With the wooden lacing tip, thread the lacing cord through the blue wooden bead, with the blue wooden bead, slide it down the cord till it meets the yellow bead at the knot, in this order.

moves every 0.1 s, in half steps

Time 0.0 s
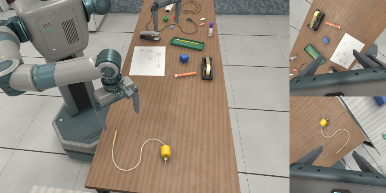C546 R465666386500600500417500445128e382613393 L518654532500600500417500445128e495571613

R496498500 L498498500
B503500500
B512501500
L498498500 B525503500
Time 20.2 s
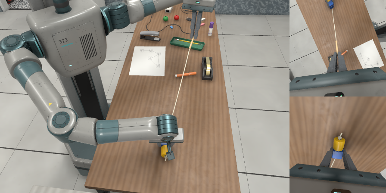C546 R508711385501594534400500503039e422646367 L546643482493598483408500540006e550620566

L492608480490520504500
L490630476488524506500
L492640474488526506500
L492646476488526506500
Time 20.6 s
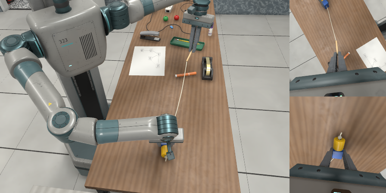C546 R508711385501594534400500503039e422646367 L545661479488597480413500550006e547623573

L496646480488526506500
L502648486488526508500e488514520
Re506504506 L508648494488526508500e490514514
L520646506488526508500e494514510
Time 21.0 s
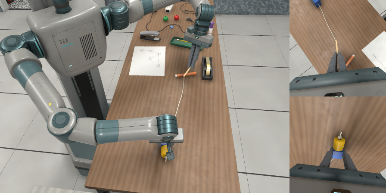C546 R508711385501594534400500503039e422647367 L545684476480595477421499562006e545625576

L530640518488524506500
L534628528488524506500
L536614530490524506500
L530586526492522506500
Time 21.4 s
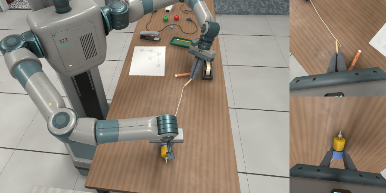C546 R508711386501594534400500503039e422647367 L550705479473593474430500572006e544626577

L522562520494518506500
L512534512496512504500
L506516508
hold
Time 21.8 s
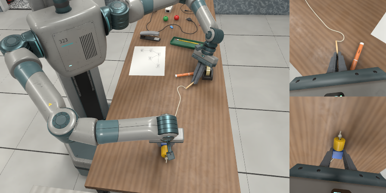C546 R508711385501594534400500503039e422647367 L553713482468591474436500577006e545626576

hold
hold
hold
R498498500502500500527 L498498500500500498530
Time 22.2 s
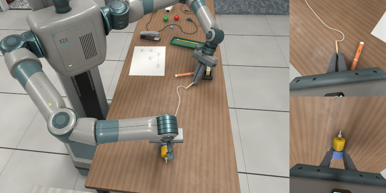C546 R508711385501594534400500503039e422647367 L553713482468591474437500577011e545626575

hold
hold
hold
R496486498 L500486502
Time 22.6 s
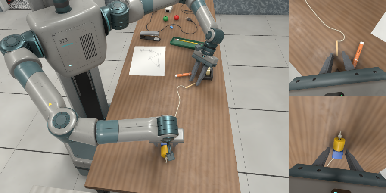C546 R508711385501594535400500503066e422647367 L553713482468591474437500577036e545626576

R496464494 L504464506
R496436488 L508438510
R498410484 L514412516
R498392480 L518396518
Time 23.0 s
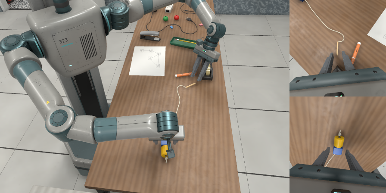C546 R508702384501594535400500503066e422643366 L555704483469591474436501577036e544625578

R496384478 L520386518
R496388480 L518392518
R496402482 L516404514
R496428488 L510428512
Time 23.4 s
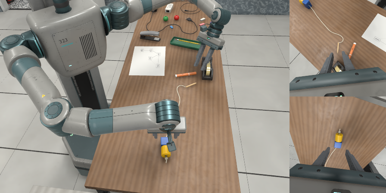C546 R508686380501594535400500503066e422633365 L558688486469591473436501577036e542624580

R498456494
hold
hold
hold
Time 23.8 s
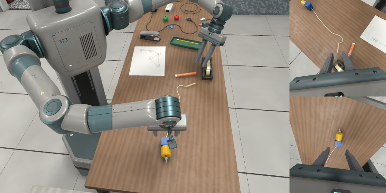C546 R508682380501594535400500503066e423630365 L559685486468591474437500577036e542624580

hold
hold
hold
hold
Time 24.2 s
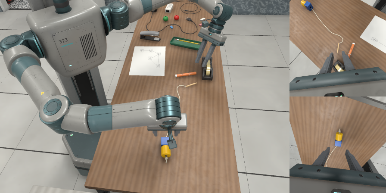C546 R508682380501594535400500503066e423630365 L559685486468591474437500577036e542624580

R496498500
hold
hold
hold
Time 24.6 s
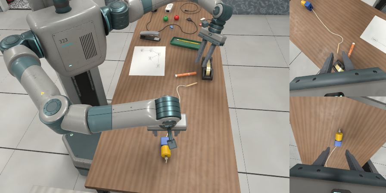C546 R508682380501594535400500503066e423630365 L559685486468591474437500577036e542624580

hold
hold
hold
hold
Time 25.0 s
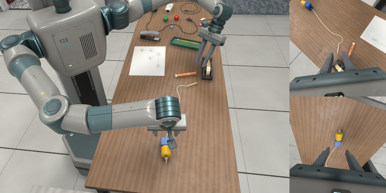C546 R508682380501594535400500503066e423630365 L559685486468591474437500577036e542624580

hold
hold
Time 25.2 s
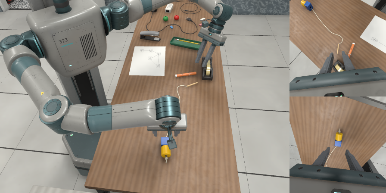C546 R508682380501594535400500503066e423630365 L559685486468591474437500577036e542624580

hold
hold
hold
hold
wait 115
done
